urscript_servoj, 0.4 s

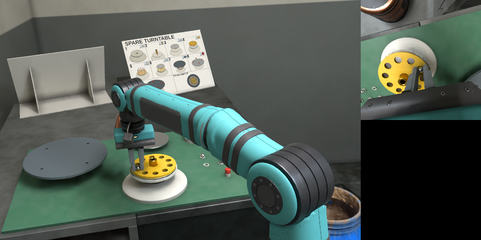R joints -15 8 85 0 87 26, 719 179 93, 0 0 -100, 19 98 0, 14. Camera -316 416 701, 86 -31 -41, -37 -93 -5
servoj([-0.2658, 0.1410, 1.4798, 0.0001, 1.5172, 0.4549])
rq_move(224)

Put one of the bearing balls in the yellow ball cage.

servoj([-0.2659, 0.1413, 1.4783, -0.0004, 1.5196, 0.4550])
rq_move(189)
